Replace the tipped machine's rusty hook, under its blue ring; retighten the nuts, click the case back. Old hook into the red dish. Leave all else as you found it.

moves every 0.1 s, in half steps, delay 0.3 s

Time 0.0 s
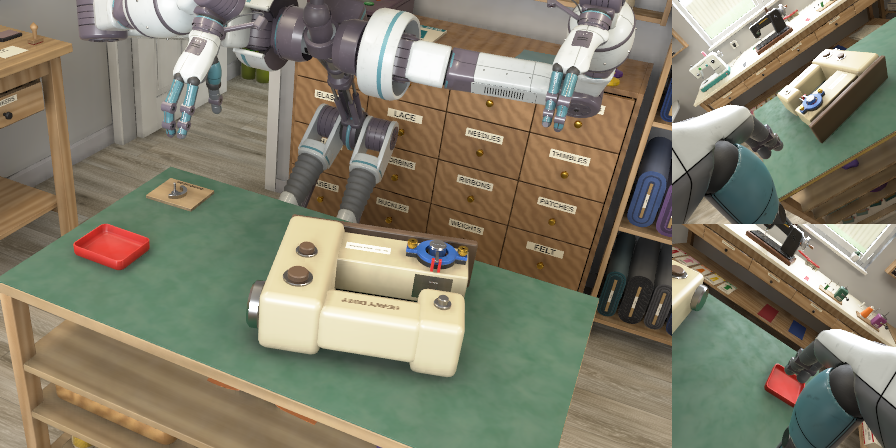C531 R438658613500600500459500409119t521486652i530630654m506630655e366640709 L622639616500600499541501591119t521514652i530370654m506370654e667664712

hold
E491502
E468506
E435511
E400517
E372522
E355526
E354526
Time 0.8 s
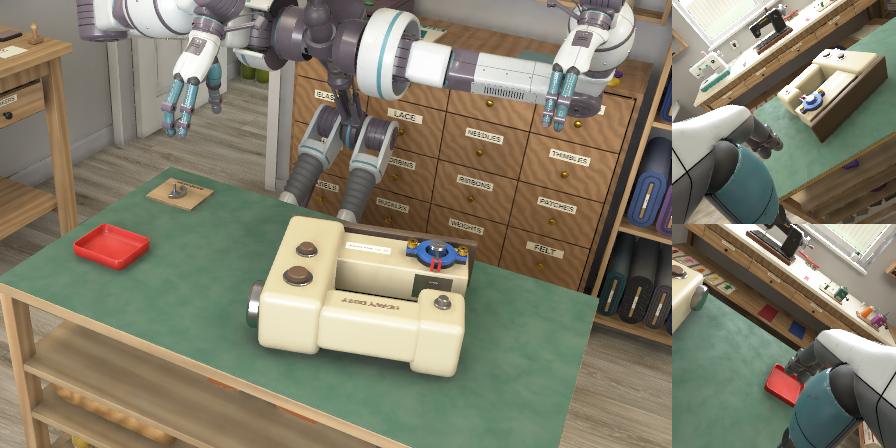C531 R438658613500600500459500409119t521486652i530630654m506630655e366640709 L622639616500600499541501591119t521514652i530370654m506370654e667664712

E367524
E394519
E431512
hold
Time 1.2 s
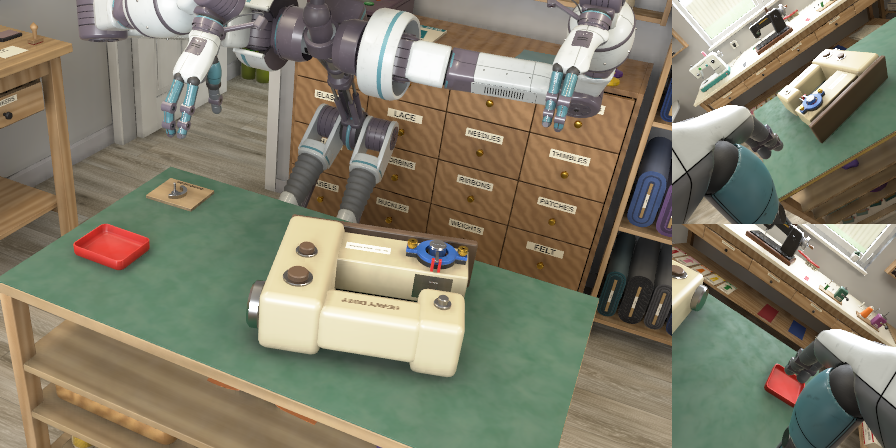C531 R438658613500600500459500409119t521486652i530630654m506630655e366640709 L622639616500600499541501591119t521514652i530370654m506370654e667664712

hold
hold
hold
hold
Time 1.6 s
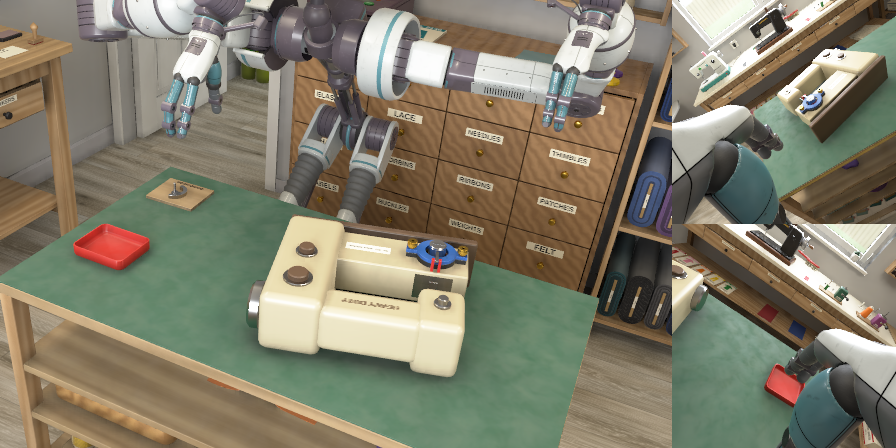C531 R438658613500600500459500409119t521486652i530630654m506630655e366640709 L622639616500600499541501591119t521514652i530370654m506370654e667664712

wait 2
B501502500
B502505500
B504510500
B506515500
B508520500
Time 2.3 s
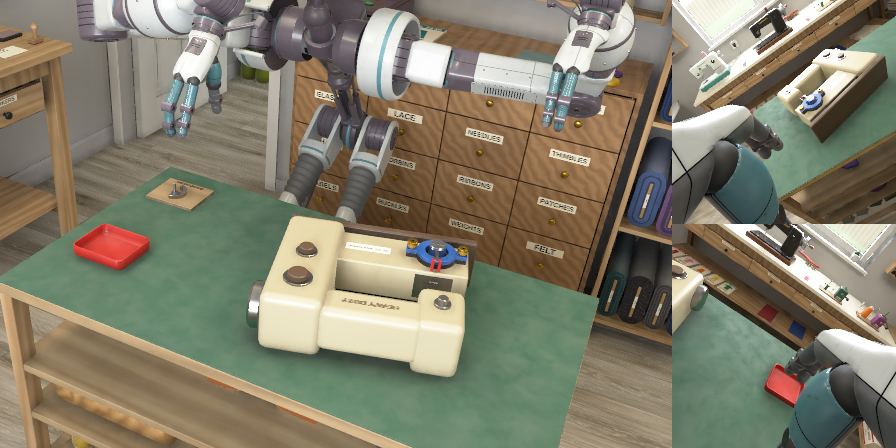C531 R438658613500600500459500409119t521486652i530630654m506630655e366640709 L622639616500600499541501591119t521514652i530370654m506370654e667664712

B509524500
B511527500
B512530500
B513534500
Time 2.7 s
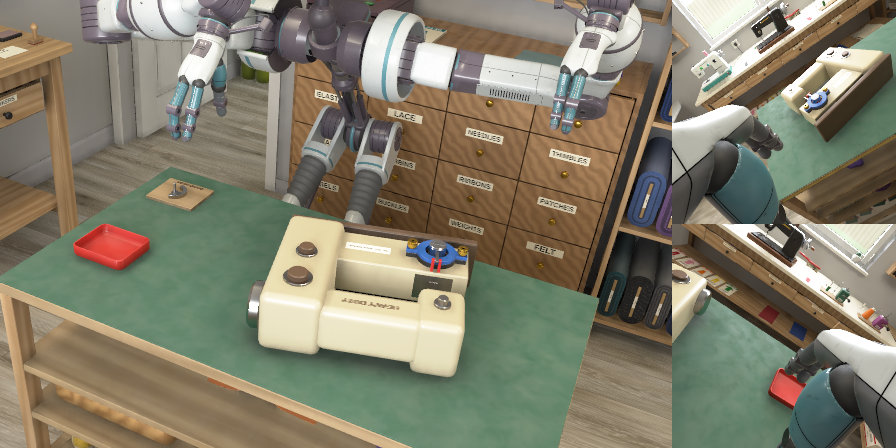C531 R442658609501600500459500409119t521486652i530630654m506630655e370640705 L626639612500600499541501591119t521514652i530370654m506370654e671664708

B514537500
B515539500
B516540500
B516540500
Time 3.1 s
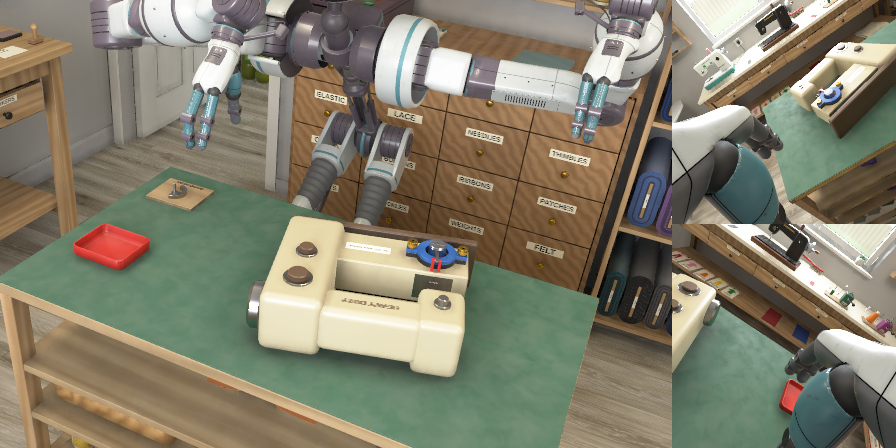C531 R451658600501600500459500409119t521486652i530630654m506630655e379640696 L635639603500600499541501591119t521514652i530370654m506370654e680664699

B517541500
B516541500
B516541500
B515539500
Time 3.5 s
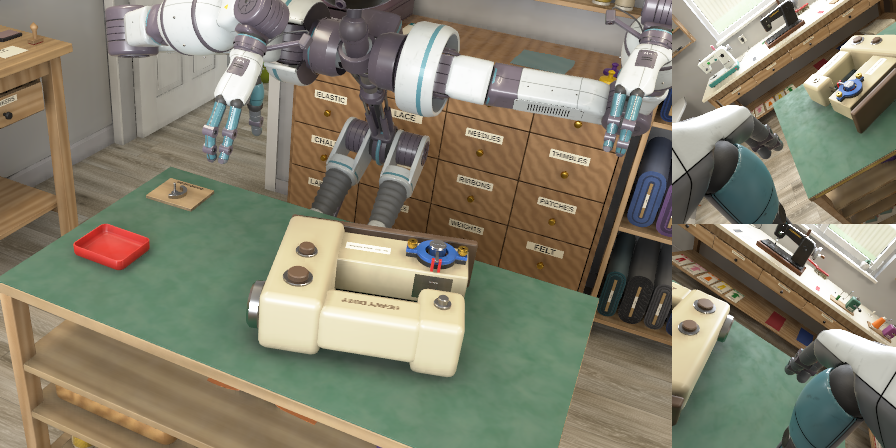C531 R463658587500600500459500409119t521486652i530630654m506630655e391640684 L647639591500600499541501591119t521514652i530370654m506370654e692664687

B515537500
B514535500
B513532500
B511529500
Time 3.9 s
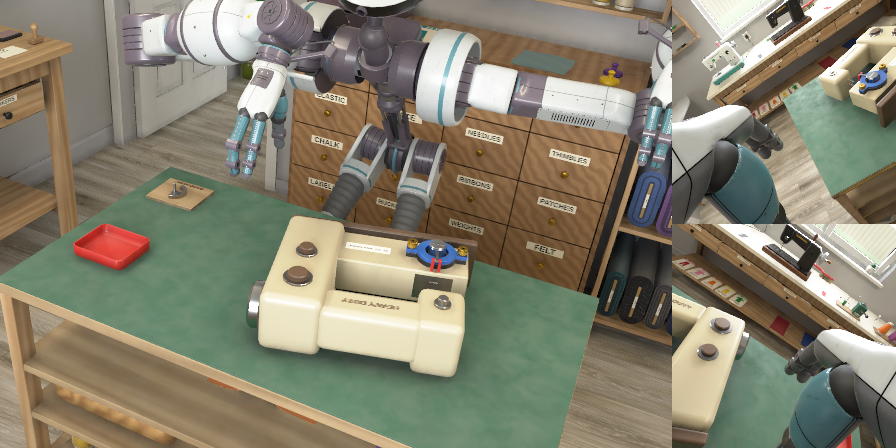C531 R475658575500600500459500409119t521486652i530630654m506630655e403640671 L659639578500600499541501591119t521514652i530370654m506370654e704664674

B510525500
B508521500
B507516500
B505512500
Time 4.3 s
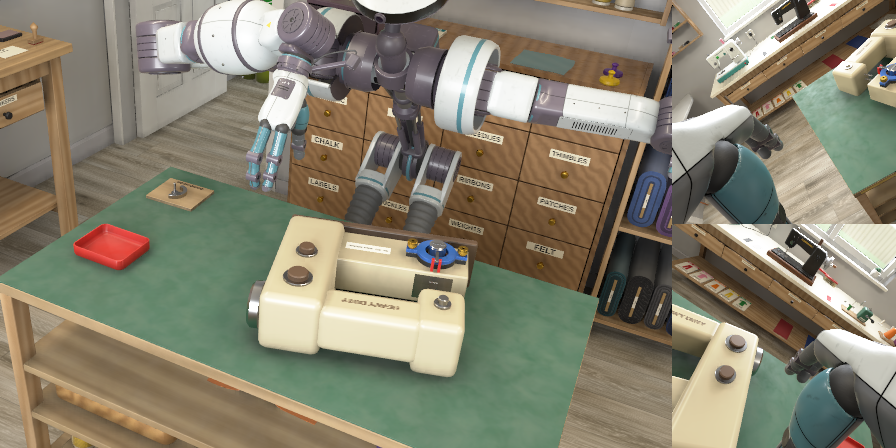C531 R485658565500600500459500409119t521486652i530630654m506630655e413640661 L669640568500600500541501591119t521514652i530370654m506370654e714664664

B503507500
hold
hold
hold
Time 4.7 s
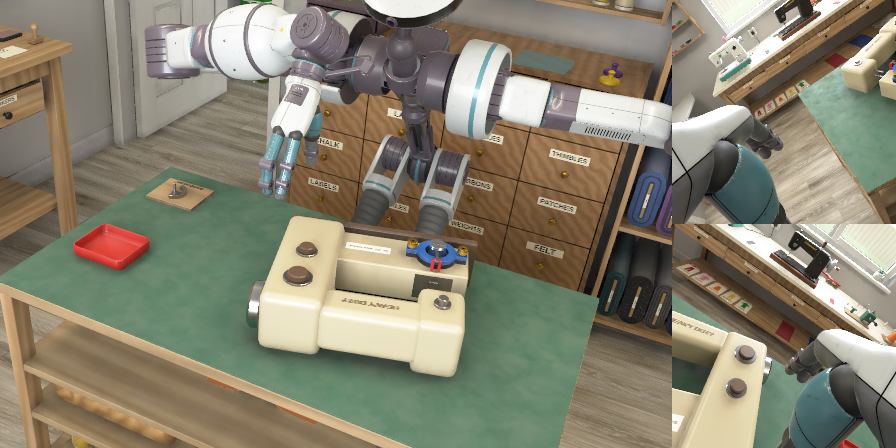C531 R490658559500600500459500409119t521486652i530630654m506630655e418640656 L674640562500600500541501591119t521514652i530370654m506370654e719664659

hold
hold
hold
Li499500500m500503500
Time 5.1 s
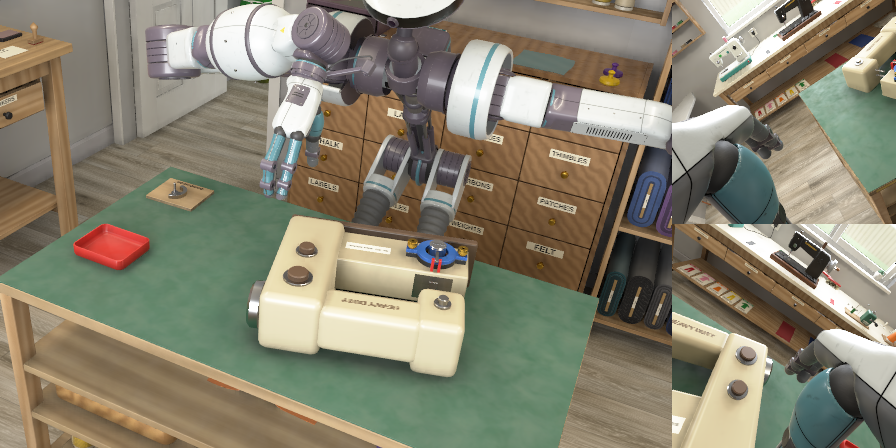C531 R491658559500600500459500409119t521486652i530630654m506630655e418640655 L674639562500600499541501591119t521514652i530370654m506370654e719664658

Li497500500m500524497
Li494500500m501558479
Li493500499m502567450
Lm502547445
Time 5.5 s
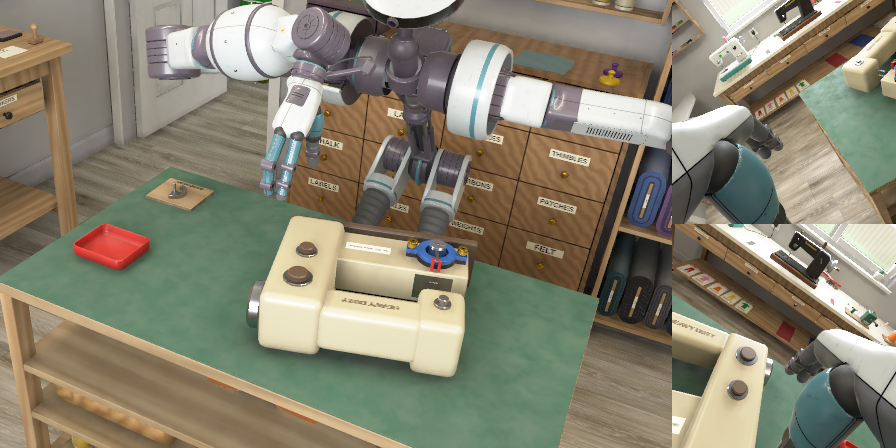C531 R491658559500600500459500409119t521486652i530630654m506630655e418640655 L675639562500600499541501591119t521514652i530370654m506370654e720664658

Lm502518462
hold
Lm500501495
Lm500500498
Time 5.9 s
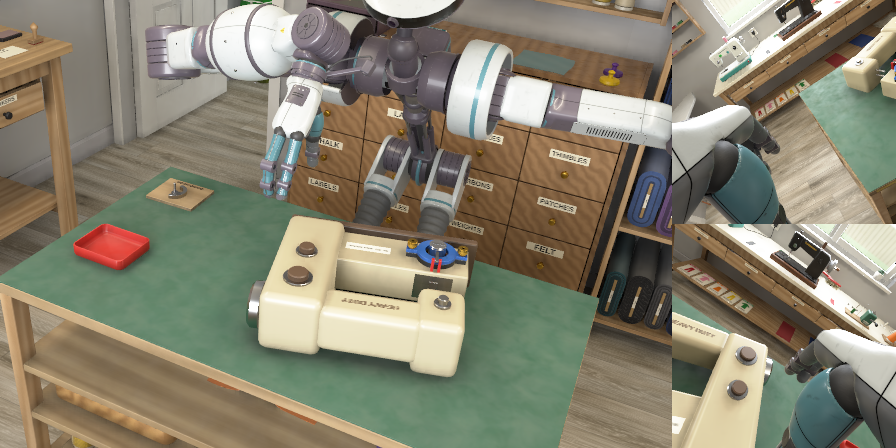C531 R491658559500600500459500409119t521486652i530630654m506630655e418640655 L675639562500600499541501591086t521514652i523374654m507442609e719664658

Ri499500500m500497500
Ri497500500m500476497
Ri494500499m501442479
Ri493500499m502432450
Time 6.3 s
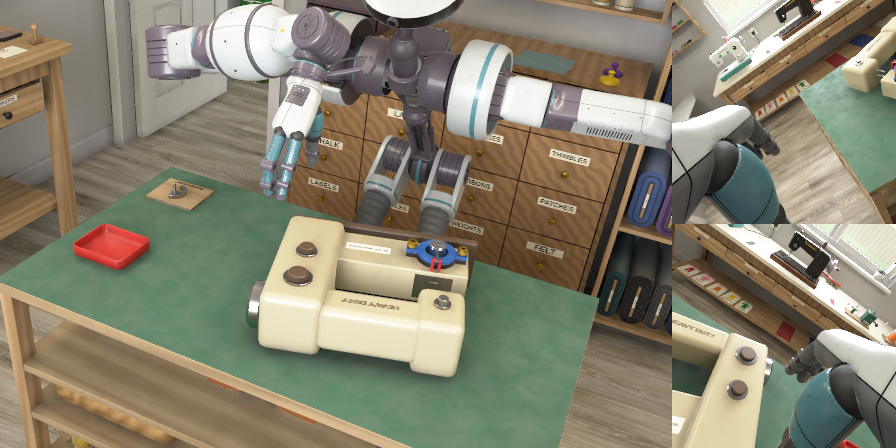C531 R491658559500600500459500409119t521486652i530630654m506630655e418640655 L675639562500600499541501591083t521514652i522374654m508446593e719664658

Rm502453445
Rm502482462
hold
Rm500500495
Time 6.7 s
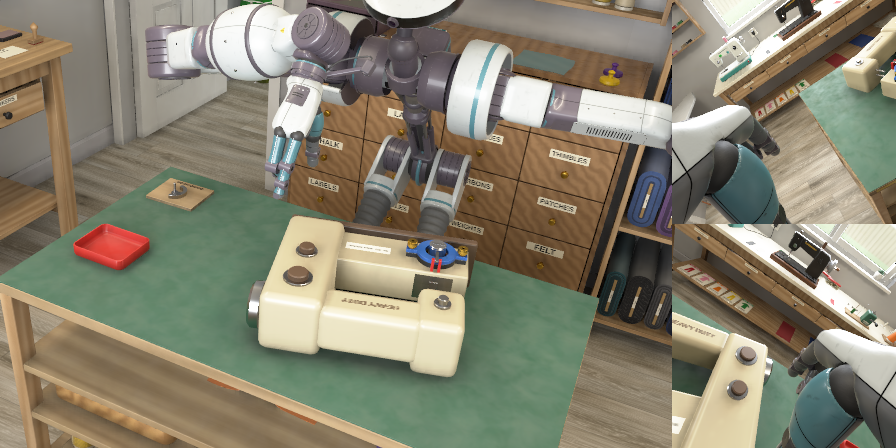C531 R491658559500600500459500409089t521486652i523629653m507562619e418640655 L675639562500600499541501591083t521514652i522374654m508446593e719664658

Rm500500498
hold
hold
hold
hold
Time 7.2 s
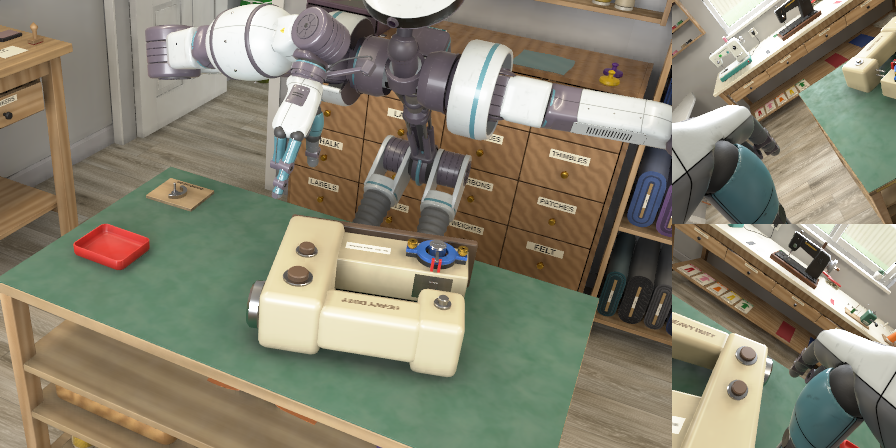C531 R491658559500600500459500409085t521486652i522629653m508554593e418640655 L675639562500600499541501591083t521514652i522374654m508446593e719664658

R496502506500488500500t500501500i499492502 L500502500t500499500i499502500
R491504513500472500500t500505501i499488502 L500504500t500496501i499505500
R482506527500448500500t500508501i500486501 Lt500492501i500507500
R474508538502430499500t500510501i500488500 Lt500490501i500506499
R470510547502414499500t500510500i500490500e441552570 Lt500489500i500506498
R466512548501404497500t500510500i500490500e446556570 Lt500490500i500506499
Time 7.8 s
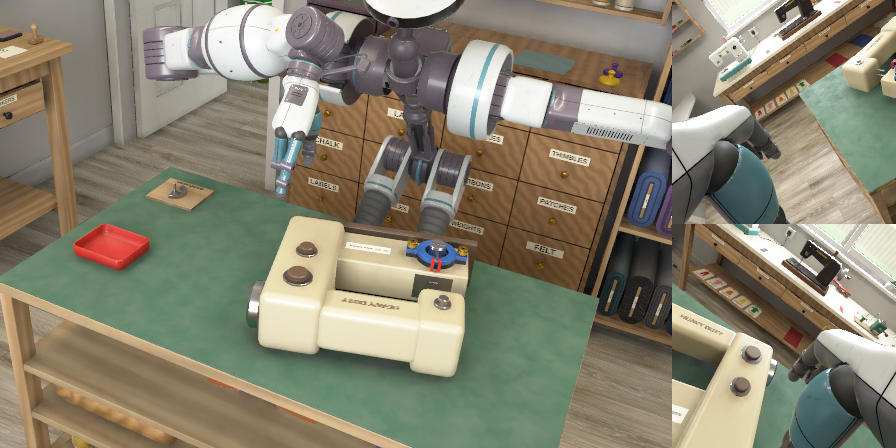C531 R490659560500600500470500405077t522489653i521620655m508554593e416642657 L675640562500600499541501591077t522511652i521382656m508446593e720664658

R467512550501398497500t500510500i500490500e456556560 Lt500490500i500508500
R465512551501398497500t500511500i500489500 Lt500489500i500510496
R467510550501398497500t499511500i500489500 Lt500490497i501511490
R467512550504400498500t500512500i501490500 Lt501489491i502510486
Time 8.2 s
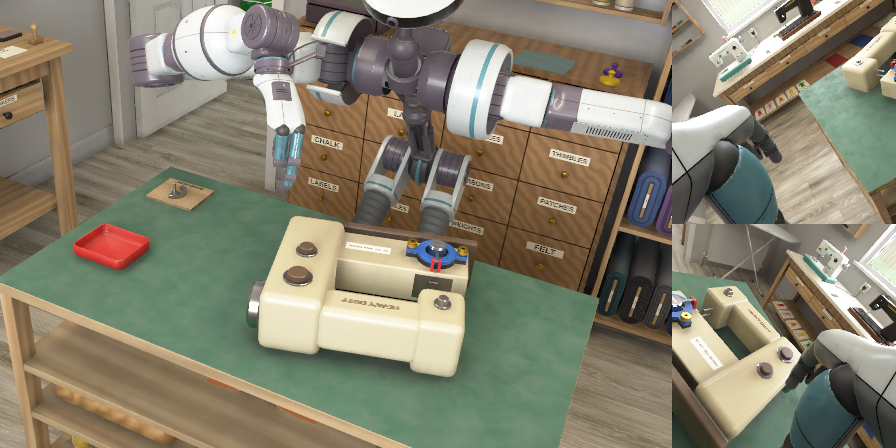C531 R484661570499600500530500404057t522502653i521606654m508554593e406651669 L674640562500600499541501591060t522498653i521390654m508446593e720664659

R470512547504406498500t500511500i500495500 Lt502489484i503508485
R473510540504416498500t500510500i500496500e511524481 Lt502491483i501503492
R480508530504434498500t500502500i500496500e510514484 Lt501496490i501503495
R487504522503454501500t501515498i503481497m500500497 Lt500497496i500499500
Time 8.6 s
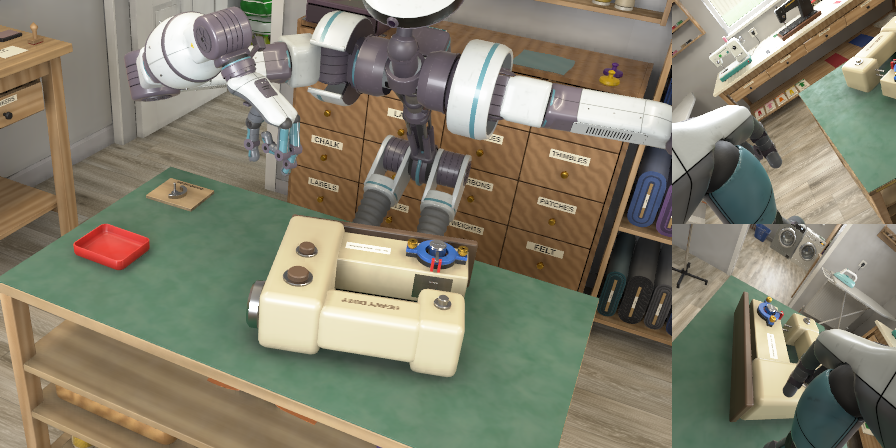C531 R478663580499600499584500445037t521516653i522593654m508554593e402661675 L674640562500600499541501591038t523483648i523405642m508446593e720664659

R495502512503476501500t500501500i500499500m500500501 Lt500495500i501505499m500500499
Rt500502500m500500501 Lt500500499i500501499m500500501
Lt500501501i500500499m500500501
Ri499504500 Lt500500499i500499500
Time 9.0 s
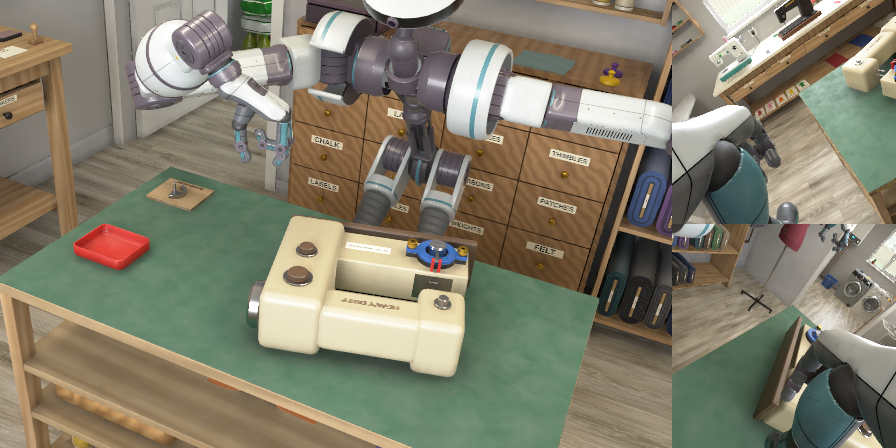C531 R474664586500600498599500483020t522527653i523581653m509554591e404665672 L674640562500600499541501591029t524476634i524408636m508446593e720664658

Lt500499499
Ri500501500 Lm500500499
hold
hold
hold
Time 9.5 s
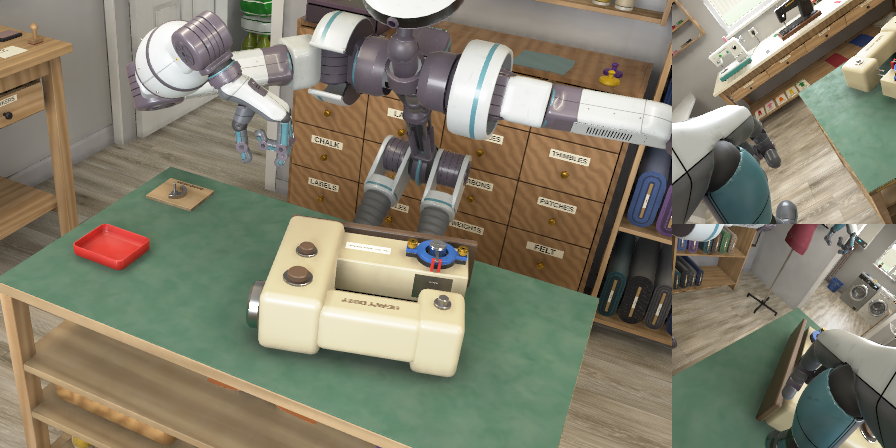C531 R474664586500600500599500485026t521526653i522590654m509554593e404665672 L675640562500600499541501591026t524474633i525409635m508446593e720664659

L500502500
L499504498
L499504498
L497504499
L497506499501500502500e500506496
L496508497e500510496
L498508496e501510497
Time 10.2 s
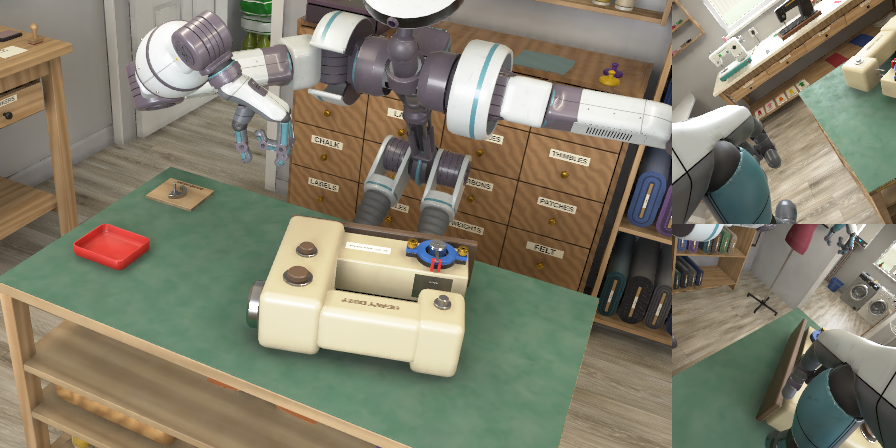C531 R474664586500600500599500485026t521526653i522590654m509554593e404665672 L674640562500600499541501591026t524474633i525409635m508446593e720664659

L498510496501498502500e500506500
L496510497e501508497
Re500502500 L494510496501500502500e497510495
L494510496e497512495
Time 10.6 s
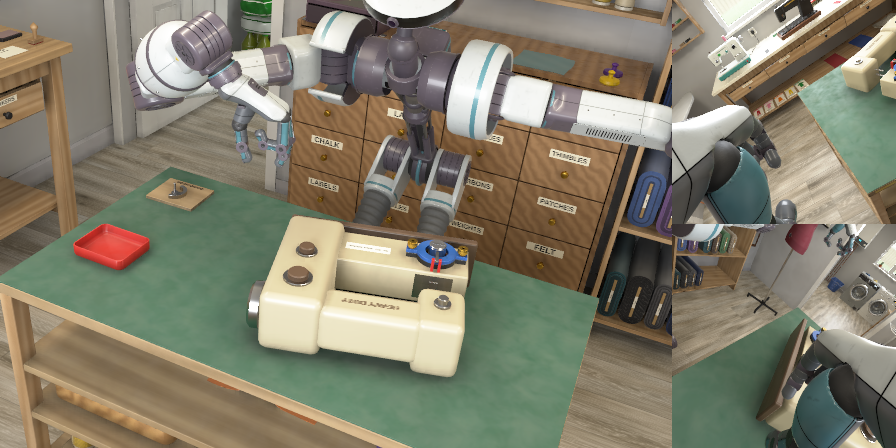C531 R474664586500600500599500485026t521526653i522590654m509554593e404665672 L674642561499600500541501591026t524474633i525409635m508446593e719665658

L496512496501500502500e497508495
L496516496e497510495
L493514495501500502500e497510495
L490514494501500502500e497514495
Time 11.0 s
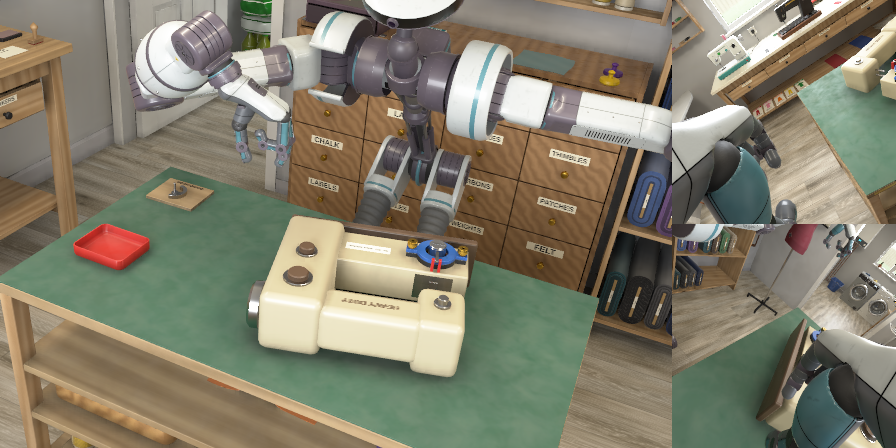C531 R474664586500600500599500485026t521526653i522590654m509554593e404665671 L673644561498600500541501591026t524474633i525409635m508446593e719667657

L490516494502500504500e497514495
L490518494e497516495
L490518494502500504500e497516495
L487516493e497516495
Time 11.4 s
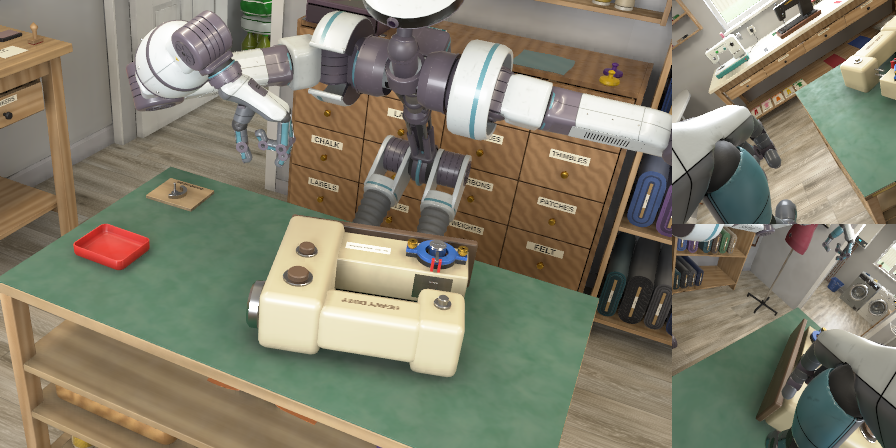C531 R474664586500600500599500485026t521526653i522590654m509554593e404665671 L671647560497600501541500591026t524474633i525409635m508446593e719669657

L487516491e497516495
L485518492501500502500e495516491
L485520492502500504500e495518489
L482520491e495518489
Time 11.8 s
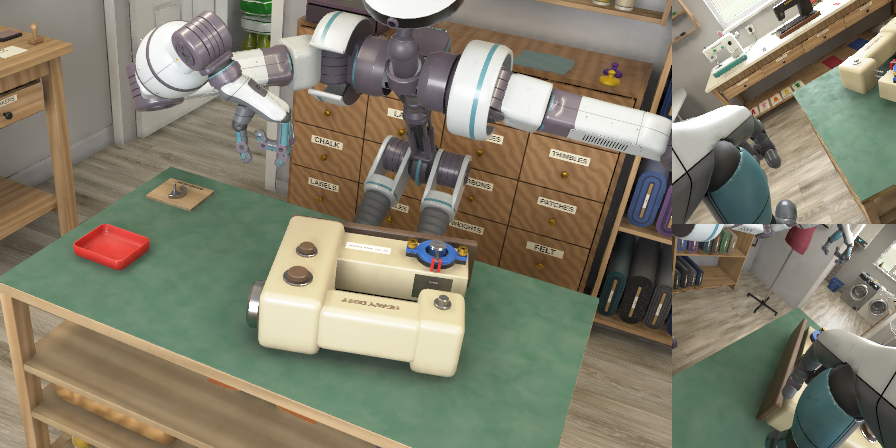C531 R474664586500600500599500485026t521526653i522590654m509554593e404666671 L669650558495600502541500591026t524474633i525409635m508446593e718672655

L482520491502502504500e495516489
L479518490e495518489
L478516491e494516488
L475518490501500502500e494518488
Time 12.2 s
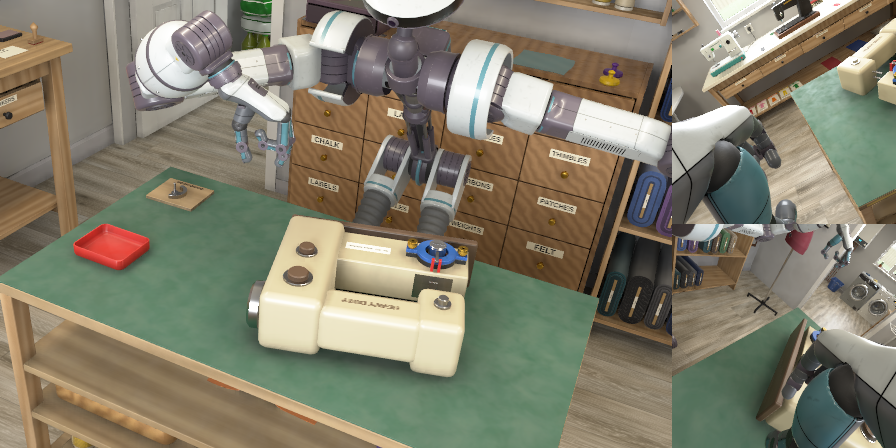C531 R474664586500600500599500485026t521526653i522590654m509554593e404666671 L666654557493600503541500591026t524474633i525409635m508446593e717676653

L474518488502502504500e493516486
L474518488e492518484
L472518489502502504500e492518484
L470516488500502504500e491514482
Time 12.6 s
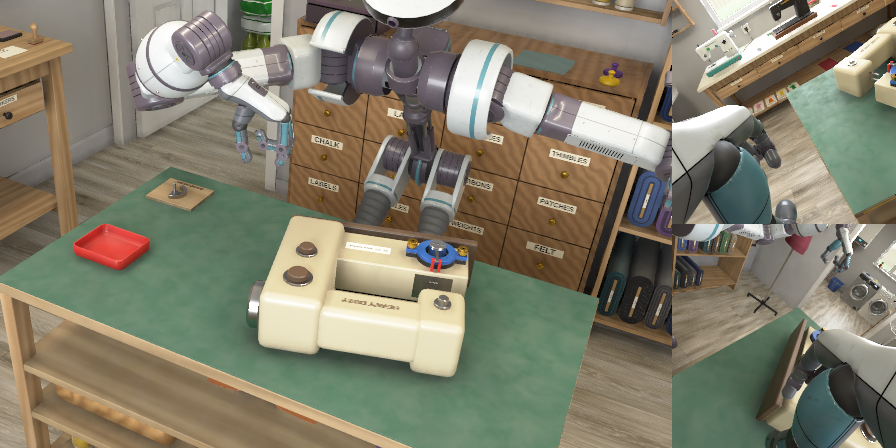C531 R474664586500600500599500485026t521526653i522590654m509554593e404665671 L661657555492600504541500591026t524474633i525409635m508446593e716679651

L468516489499504503500e491514482
L466516490e490512480
L466516490501504502500e487516478
L465512488e486516476
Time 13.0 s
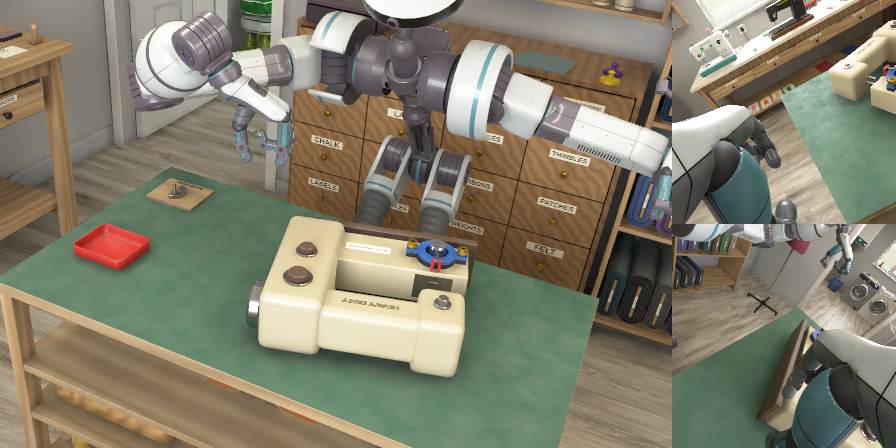C531 R474664586500600500599500485026t521526653i522590654m509554593e404666671 L656661553489599505543500590026t524474633i525409635m508446593e714682647

L462512488501504502500e489510479
L462514490501504502500e489510479
L460510491499504503500e489508479
L460508491499504503500e487512478
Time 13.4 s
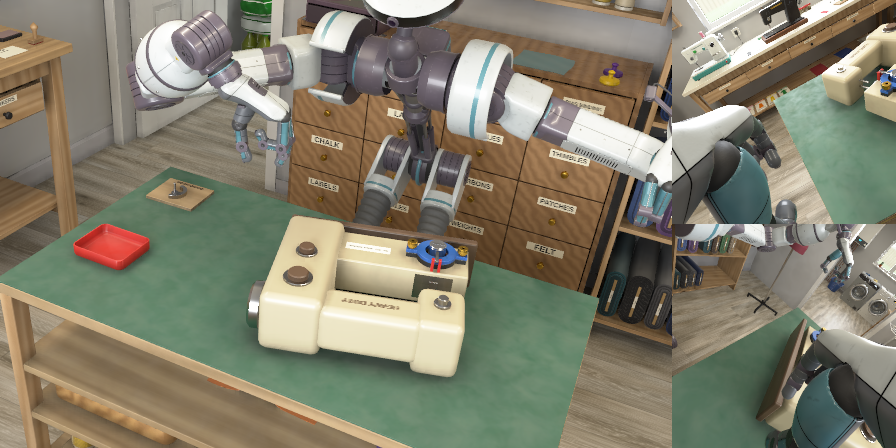C531 R474664586500600500599500485026t521526653i522590654m509554593e404665672 L649663551489599506545500589026t524474633i525409635m508446593e712684643

L458510492e486510476
L457506490498504501500e485508474
L457508490498504501500e485506474
L455506491498506501500e485506474
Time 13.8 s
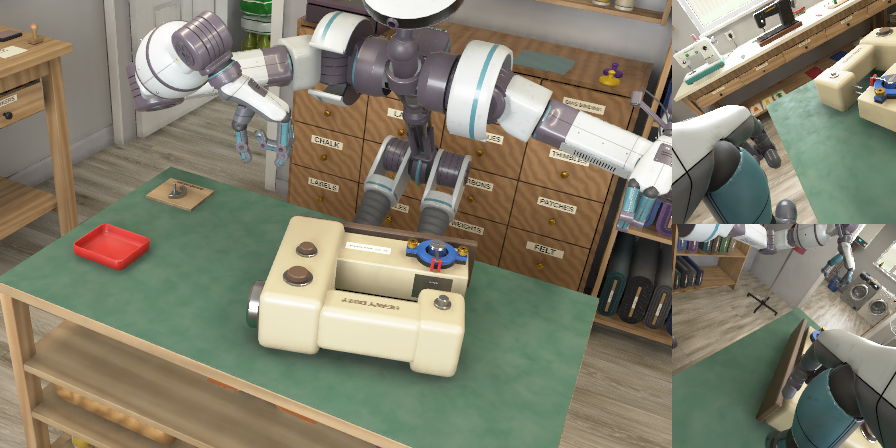C531 R474664586500600500599500485026t521526653i522590654m509554593e404666671 L641666549488599506547500588026t524474633i525409635m508446593e710686638

L456506493e485504474
L454506494500504500500e484506472
L454504494498506501500e485502474
L452504493498506501500e486504476
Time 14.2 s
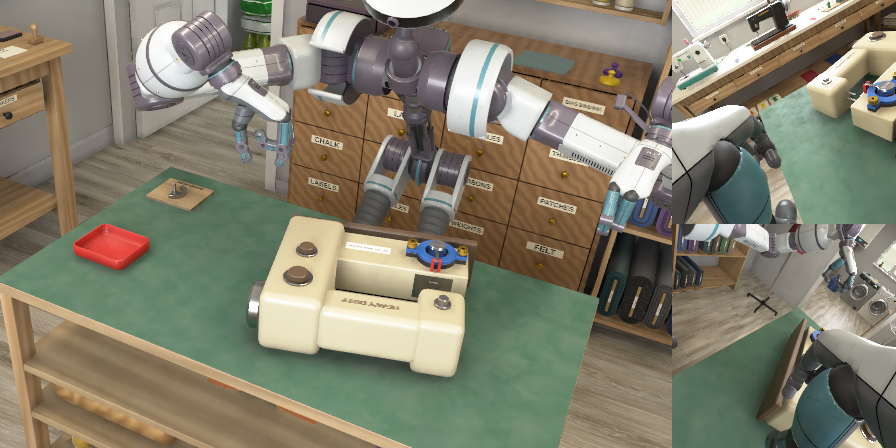C531 R474664586500600500599500485026t521526653i522590654m509554593e404665671 L632667547488599506550501587026t524474633i525409635m508446593e707687633

L452508493498506501500e482504473
L449508492499506503500e482506473
L447508493499508503500e478508471
L445508494499508503500e478506471
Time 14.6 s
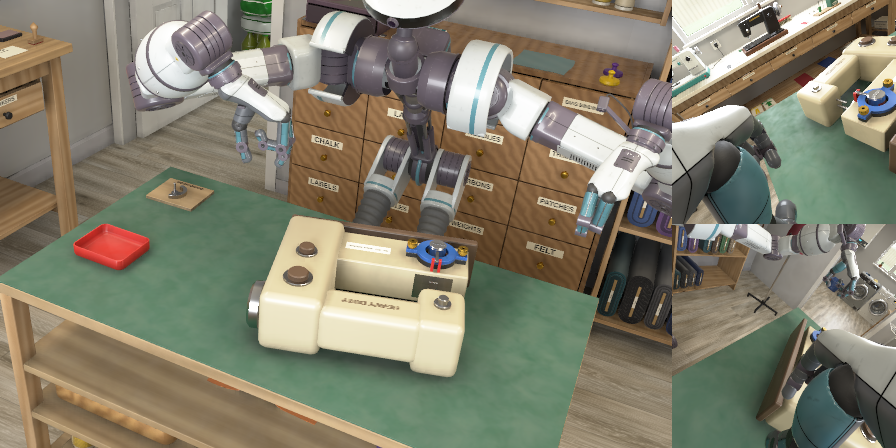C531 R474664586500600500599500485026t521526653i522590654m509554593e404666671 L623668546489599506553501585026t524474633i525409635m508446593e704686628

L445510494498510501500e478504471
L444510495498510501500e483502475
L444508495497508504500e480502474
L444506495497508504500e480500474
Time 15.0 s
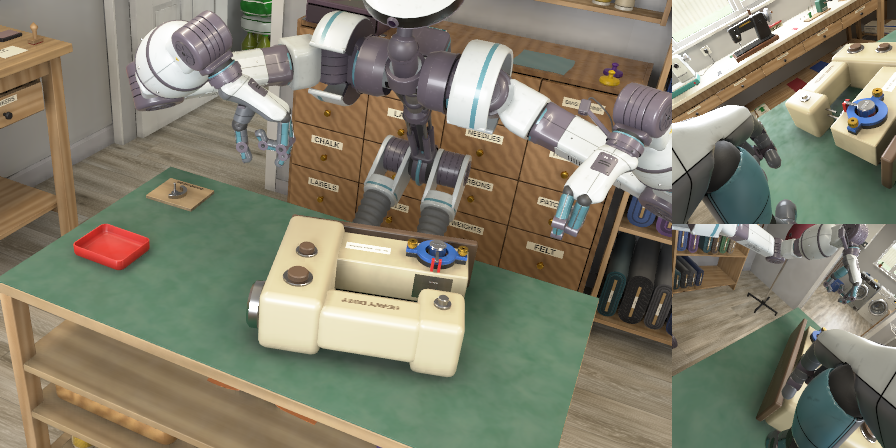C531 R474664586500600500599500485026t521526653i522590654m509554593e404665671 L612670544488599506557502582026t524474633i525409635m508446593e700687623

L445506497498508501500e479496472
L445504498498508501500e479490472
L446504500498508501500e480490474
L447504502498508501500e485492479
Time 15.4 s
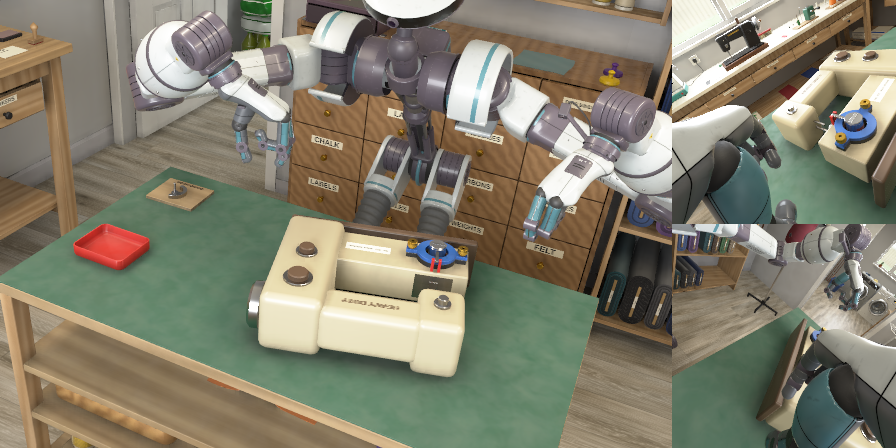C531 R474664586500600500599500485026t521526653i522590654m509554593e404666671 L601672543488599506562503578026t524474633i525409635m508446593e696687617

L450504503498508501500e485488479
L452502502497508499500e485486479
L452502502497508499500e485486479
L454500503497508499500e486486480
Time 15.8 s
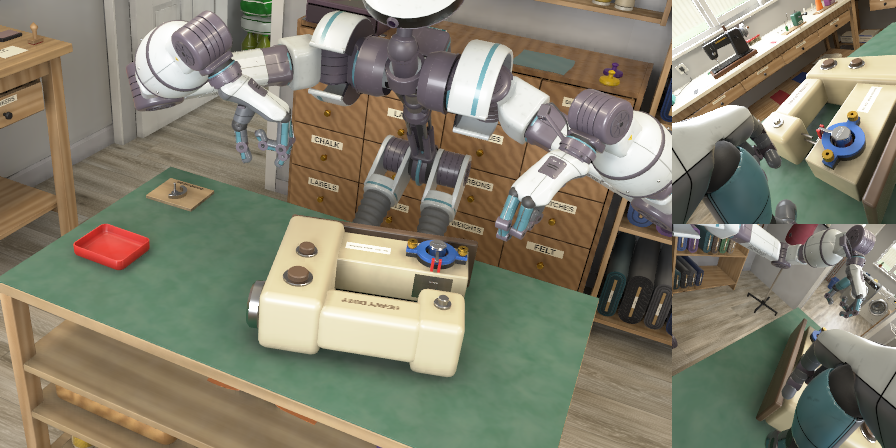C531 R474664586500600500599500485026t521526653i522590654m509554593e404665671 L590672543489599506567503574026t524474633i525409635m508446593e692685611

L457502504497508499500e487486482
L460500505497508499500e487484484
L461502506497506499500e491484487
L462502506497506499500e491482487
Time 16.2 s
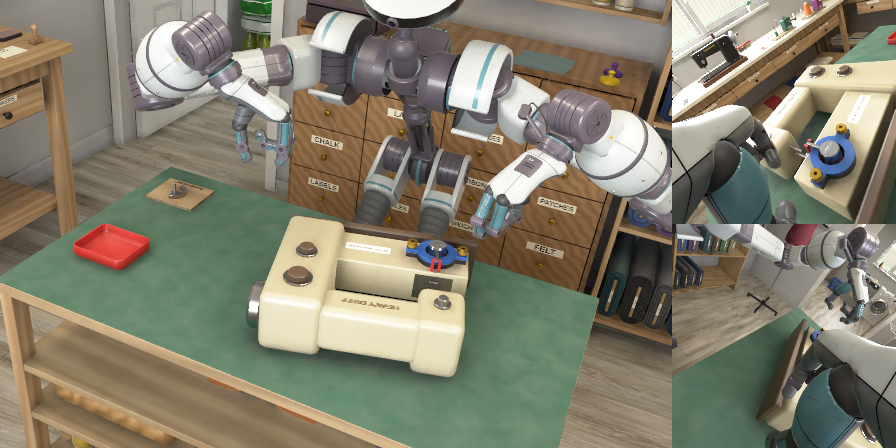C531 R474664586500600500599500485026t521526653i522590654m509554593e404666671 L581673544490599505571504571026t524474633i525409635m508446593e688682607

L465502506497506499500e488484486
L467500505497506499500e486484485
L469500505497506499500e489482488
L471500505497504499500e487482487
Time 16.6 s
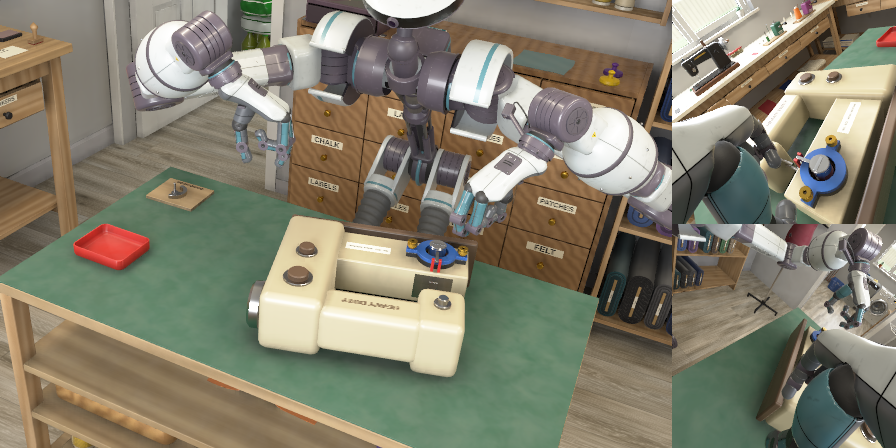C531 R474664586500600500599500485026t521526653i522590654m509554593e404666671 L573673545492600503574504567026t524474633i525409635m508446593e685679603

L474500506496504497500e493482490
L476500505e490482489
L478500505499504498500e490482489
L479500504499504498500e494486492
